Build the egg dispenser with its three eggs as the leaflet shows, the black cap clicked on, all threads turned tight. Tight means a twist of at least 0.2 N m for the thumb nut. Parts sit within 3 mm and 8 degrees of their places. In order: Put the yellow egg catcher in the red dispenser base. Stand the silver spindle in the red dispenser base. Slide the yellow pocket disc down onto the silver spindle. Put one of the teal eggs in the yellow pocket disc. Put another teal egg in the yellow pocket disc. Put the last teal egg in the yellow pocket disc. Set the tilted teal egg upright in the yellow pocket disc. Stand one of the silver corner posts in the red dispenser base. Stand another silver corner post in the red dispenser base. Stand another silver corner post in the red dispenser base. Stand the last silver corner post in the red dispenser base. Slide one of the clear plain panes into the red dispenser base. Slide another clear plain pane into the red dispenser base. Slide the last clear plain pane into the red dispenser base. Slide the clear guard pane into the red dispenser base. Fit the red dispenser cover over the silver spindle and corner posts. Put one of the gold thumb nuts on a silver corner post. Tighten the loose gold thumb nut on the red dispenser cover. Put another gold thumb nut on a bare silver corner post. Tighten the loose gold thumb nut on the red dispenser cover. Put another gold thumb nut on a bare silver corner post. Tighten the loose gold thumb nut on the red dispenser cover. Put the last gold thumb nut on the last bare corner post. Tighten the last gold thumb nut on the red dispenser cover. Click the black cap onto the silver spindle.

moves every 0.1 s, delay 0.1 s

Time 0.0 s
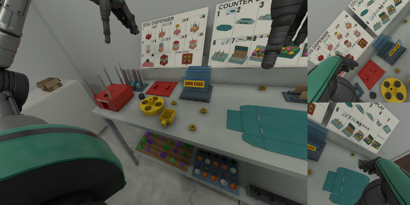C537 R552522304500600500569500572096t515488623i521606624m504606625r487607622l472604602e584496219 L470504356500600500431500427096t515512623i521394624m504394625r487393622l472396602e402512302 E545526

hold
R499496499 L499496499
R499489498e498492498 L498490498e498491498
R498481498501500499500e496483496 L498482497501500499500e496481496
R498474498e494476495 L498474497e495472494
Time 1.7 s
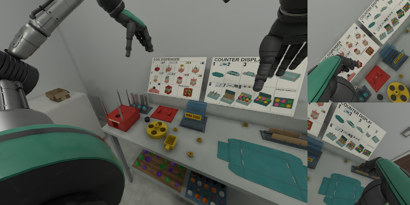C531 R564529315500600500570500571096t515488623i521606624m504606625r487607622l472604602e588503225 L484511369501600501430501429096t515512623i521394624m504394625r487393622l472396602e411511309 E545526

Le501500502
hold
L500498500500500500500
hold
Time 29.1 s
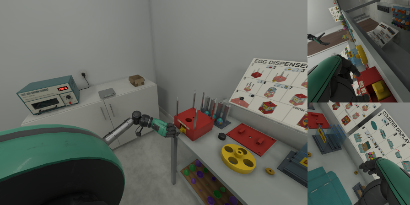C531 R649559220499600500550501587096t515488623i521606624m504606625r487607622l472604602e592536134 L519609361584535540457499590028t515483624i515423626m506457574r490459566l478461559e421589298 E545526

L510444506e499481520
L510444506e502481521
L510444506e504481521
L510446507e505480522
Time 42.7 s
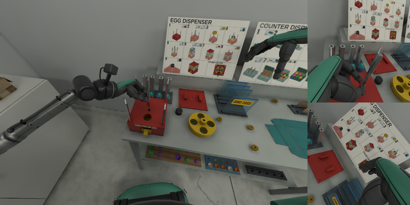C549 R597552341500600499464501593096t515488623i521606624m504606625r487607622l472604602e628528242 L492581328574567489486499401000t515464624i517444626m507455563r490458556l478458551e393570252 E494541

hold
L500500501497500499500
L500502503494500499500
L500504503495500499500t504485495
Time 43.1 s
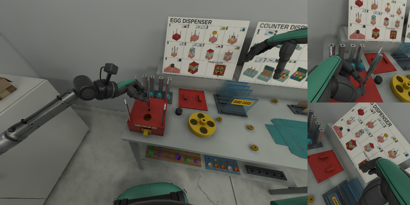C549 R597552341500600499464501593096t515488623i521606624m504606625r487607622l472604602e628528242 L492581328574566487487496401000t515464624i517444626m507455563r490458556l478458551e393570252 E494541

L500506501
hold
L500501499
hold
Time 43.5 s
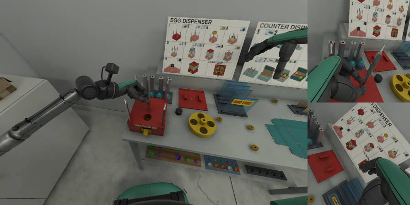C549 R597552341500600499464501593096t515488623i521606624m504606625r487607622l472604602e628528242 L492583328575565485486493401000t516464624i517444626m507455563r490458556l478458551e394571252 E494541

hold
L500501500502500500500
L500502499503500500500
L499503499503500500500
L499505500
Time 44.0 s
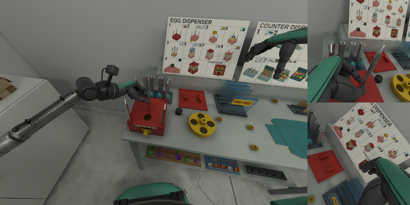C549 R597552341500600499464501593096t515488623i521606624m504606625r487607622l472604602e628528242 L492583328575565487486496401000t516464624i517444626m507455563r490458556l478458551e394571252 E494541

L500505500
hold
hold
Lt500485495
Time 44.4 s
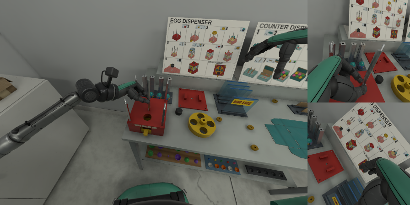C548 R597552341500600499464501593096t515488623i521606624m504606625r487607622l472604602e628528242 L492584329575565488487497401000t518464624i517444626m507455563r490458556l478458551e394571251 E494541

hold
L500499499
L500496499499500501500
L500496500
hold
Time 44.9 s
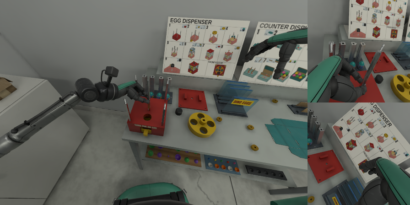C549 R597552341500600499464501593096t515488623i521606624m504606625r487607622l472604602e628528242 L492583328575566488487497401000t517464624i517444626m507455563r490458556l478458551e393571252 E494541

L500498500
hold
hold
L500499501501501499500
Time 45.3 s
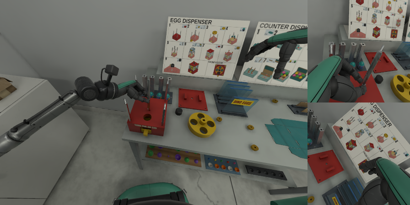C549 R597552341500600499464501593096t515488623i521606624m504606625r487607622l472604602e628528242 L492582328574566488487496401000t517464624i517444626m507455563r490458556l478458551e394571252 E494541

L500499501502502497500t500485495
L499499501
hold
hold
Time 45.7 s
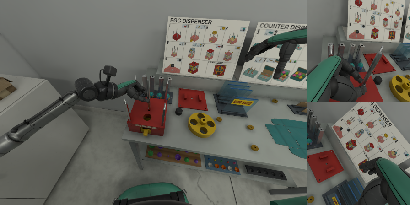C549 R597552341500600499464501593096t515488623i521606624m504606625r487607622l472604602e628528242 L492582329576564487485498401000t516464624i517444626m507455563r490458556l478458551e393571251 E494541

hold
hold
hold
L501500499
hold
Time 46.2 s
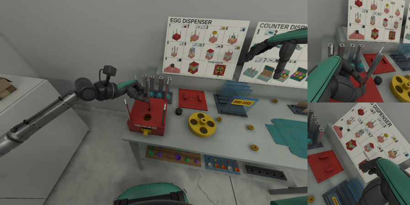C549 R597552341500600499464501593096t515488623i521606624m504606625r487607622l472604602e628528242 L492582329576564487485498401000t515464624i517444626m507455563r490458556l478458551e393571251 E494541

hold
hold
L500500500498500501500
L500500500497500501500
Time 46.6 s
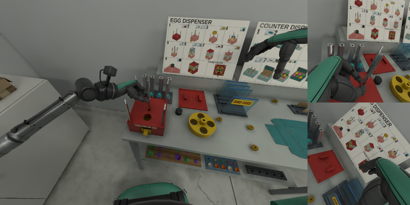C549 R597552341500600499464501593096t515488623i521606624m504606625r487607622l472604602e628528242 L492582328576564487485498401000t515464624i517444626m507455563r490458556l478458551e393571251 E494541

hold
L500500500499500500500
hold
hold
L499500501500500501500
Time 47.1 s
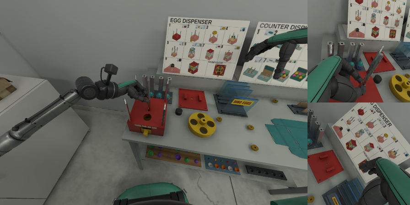C549 R597552341500600499464501593096t515488623i521606624m504606625r487607622l472604602e628528242 L492582329575564485485495401000t515464624i517444626m507455563r490458556l478458551e394571252 E494541

hold
L500500501499500501500
L500500500
hold
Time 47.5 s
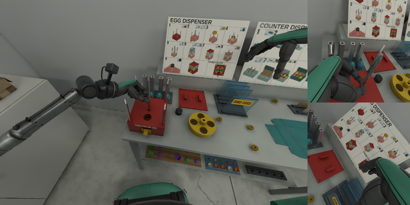C549 R597552341500600499464501593096t515488623i521606624m504606625r487607622l472604602e628528242 L492583329574565485485494401000t515464624i517444626m507455563r490458556l478458551e394571253 E494541

hold
L500501499
L500503499499500500500
L500505500
L500506500
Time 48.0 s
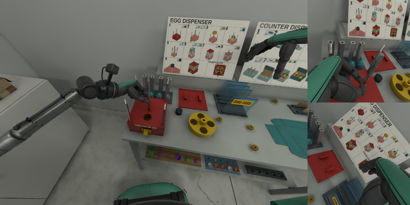C549 R597552341500600499464501593096t515488623i521606624m504606625r487607622l472604602e628528242 L492583329574565484485494401000t516464624i517444626m507455563r490458556l478458551e394571253 E494541

hold
hold
L500505500
hold
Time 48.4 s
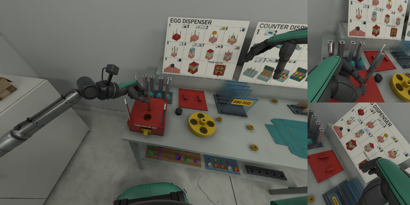C548 R597552341500600499464501593096t515488623i521606624m504606625r487607622l472604602e628528242 L492584329575565484485494401000t516464624i517445625m507455563r490458556l478458551e394571253 E494541

hold
L500500499
L500497499
L500497500
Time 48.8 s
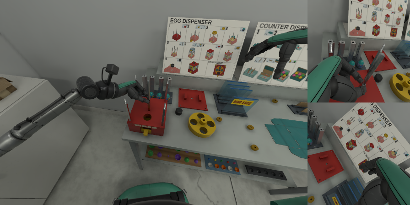C549 R597552341500600499464501593096t515488623i521606624m504606625r487607622l472604602e628528242 L492583329574565484485493401000t516464624i517445626m507455563r490458556l478458551e394571253 E494541

hold
L500498500
hold
hold
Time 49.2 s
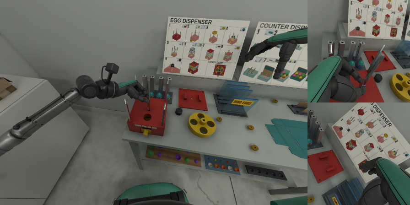C549 R597552341500600499464501593096t515488623i521606624m504606625r487607622l472604602e628528242 L492583329574565484485493401000t515464624i517445626m507455563r490458556l478458551e394571253 E494541

hold
L499499499499500499500
L498500499
hold
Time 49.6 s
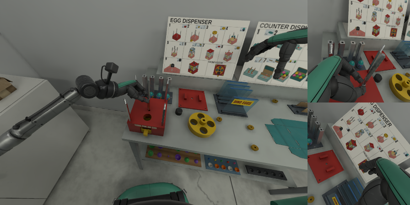C549 R597552341500600499464501593096t515488623i521606624m504606625r487607622l472604602e628528242 L492583328575564484485492401000t515464624i517445626m507455563r490458556l478458551e394571253 E494541

hold
hold
L500501500499500500500
L500503500
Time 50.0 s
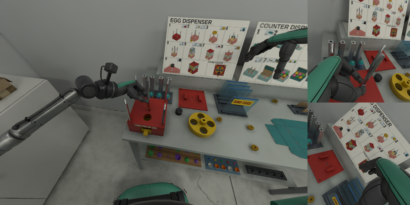C549 R597552341500600499464501593096t515488623i521606624m504606625r487607622l472604602e628528242 L492583329575564483485492401000t515464624i517445626m507455563r490458556l478458551e394571253 E494541

L500504499
L500505499
hold
hold
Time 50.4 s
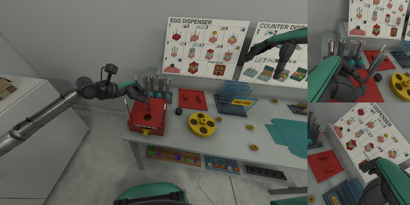C549 R597552341500600499464501593096t515488623i521606624m504606625r487607622l472604602e628528242 L492584329575564483485492401000t516464625i517445625m507455563r490458556l478458551e394571253 E494541

hold
L500500500
L500496500e498495502
L500496500
hold
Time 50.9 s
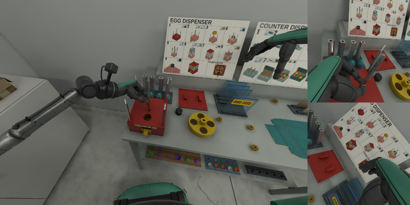C549 R597552341500600499464501593096t515488623i521606624m504606625r487607622l472604602e628528242 L492583329575564483485491402000t515464624i517445626m507455563r490458556l478458551e394571253 E494541

Lt503485495i502514495
hold
hold
L500499500500501499500
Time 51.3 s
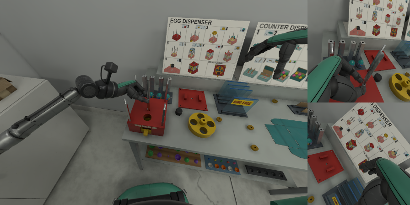C548 R597552341500600499464501593096t515488623i521606624m504606625r487607622l472604602e628528242 L492583329575564483485492402000t516464624i517444626m507455563r490458556l478458551e394570253 E494541

L500500500500502498500
hold
hold
hold
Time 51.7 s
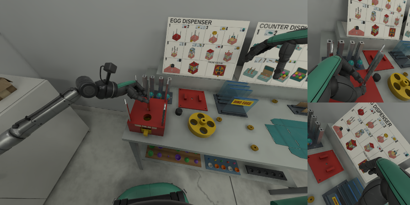C549 R597552341500600499464501593096t515488623i521606624m504606625r487607622l472604602e628528242 L492583329576563482483492402000t516464624i517444626m507455563r490458556l478458551e394570253 E494541

L501500500501500502500
L501500500501499505500
L501500500501499504500
hold
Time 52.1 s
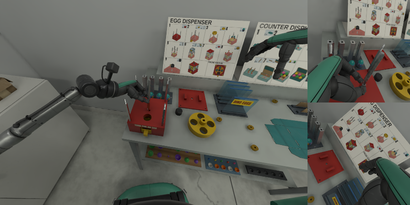C549 R597552341500600499464501593096t515488623i521606624m504606625r487607622l472604602e628528242 L492583329573566483484492402000t516464624i517444626m507455563r490458556l478458551e394570254 E494541

L500500499
hold
hold
L500501500
L499503499499501499500
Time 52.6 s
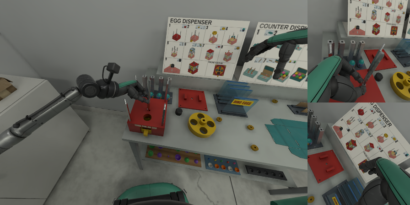C549 R597552341500600499464501593096t515488623i521606624m504606625r487607622l472604602e628528242 L492583329573566483484492402000t516464624i517444626m507455563r490458556l478458551e394570254 E494541

L499505499
L499506500
L500506499
hold
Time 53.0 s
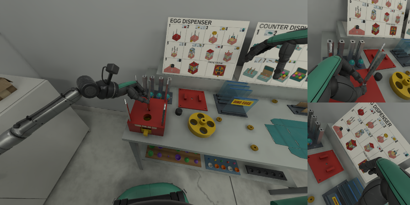C548 R597552341500600499464501593096t515488623i521606624m504606625r487607622l472604602e628528242 L492584329574565482483492402000t517464625i517444626m507455563r490458556l478458551e394570254 E494541

hold
hold
L500500500
L500496500
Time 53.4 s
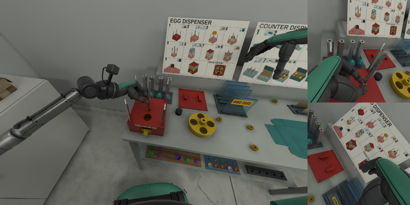C548 R597552341500600499464501593096t515488623i521606624m504606625r487607622l472604602e628528242 L492584329574565482483492402000t518464625i517444626m507455563r490458556l478458551e394570253 E494541

L500496500
hold
hold
hold
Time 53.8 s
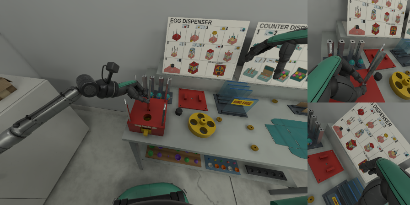C549 R597552341500600499464501593096t515488623i521606624m504606625r487607622l472604602e628528242 L492583328573566482483491402000t517464624i517444626m507455563r490458556l478458551e394570254 E494541

L499501500499498500500
L499503500499497499500t500485494
L499505499499498499500
L499506499
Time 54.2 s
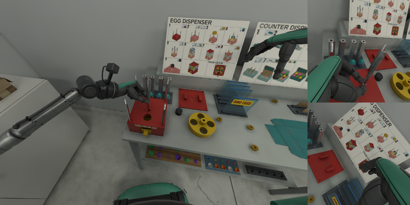C549 R597552341500600499464501593096t515488623i521606624m504606625r487607622l472604602e628528242 L492584329574565483486491401000t517463624i517444626m507455563r490458556l478458551e394570253 E494541

hold
hold
hold
L500500500
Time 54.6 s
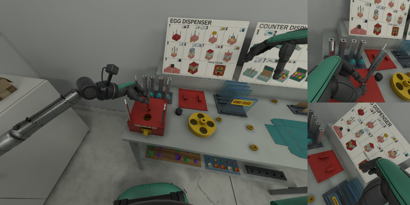C548 R597552341500600499464501593096t515488623i521606624m504606625r487607622l472604602e628528242 L492584329575564483486491401000t517463624i517444626m507455563r490458556l478458551e394571253 E494541

L500497500
L500496500
hold
hold
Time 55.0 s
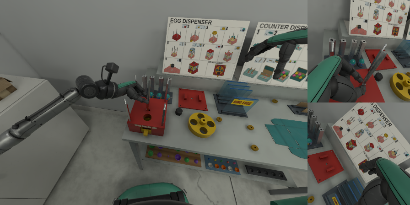C549 R597552341500600499464501593096t515488623i521606624m504606625r487607622l472604602e628528242 L492583328574565483486490401000t516463624i517444626m507455563r490458556l478458551e394570253 E494541

hold
L501500499500499499500
L501500498499499498500
L501500498499499498500
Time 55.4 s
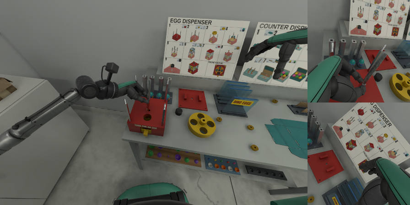C549 R597552341500600499464501593096t515488623i521606624m504606625r487607622l472604602e628528242 L492583328575564483486490401000t516463624i517444626m507455563r490458556l478458551e394570253 E494541

hold
hold
hold
L499499499503500498500
L498499499505499496500t501486496i502516494
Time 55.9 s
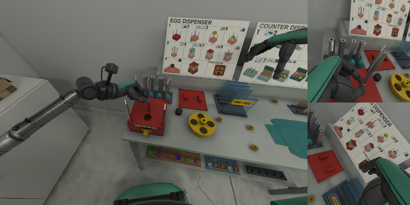C549 R597552341500600499464501593096t515488623i521606624m504606625r487607622l472604602e628528242 L492583328576563484487490401000t516463624i517444626m507455563r490458556l478458551e394571252 E494541

L498499499
hold
hold
hold
